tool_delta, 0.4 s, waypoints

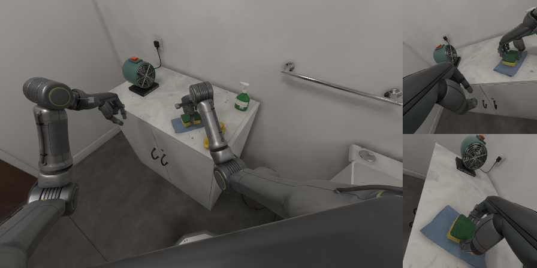R -63 561 587, 0 100 1, -41 -1 91, 49, tips 19 19 148, 25 86 149, 4 86 149, -15 82 145, -33 82 130. L -330 448 453, 18 98 2, -12 4 -99, 6, tips 18 -38 148, 18 -73 149, 8 -52 89, -12 -48 79, -25 -47 71. Camera 611, 0 77 64, 100 0 0

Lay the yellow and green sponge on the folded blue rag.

R500500511500500500485t499506499i500498500m500499500r500498499l500500500 L500500500500500500499t500500500i500500500m500500500r500500499l500500500
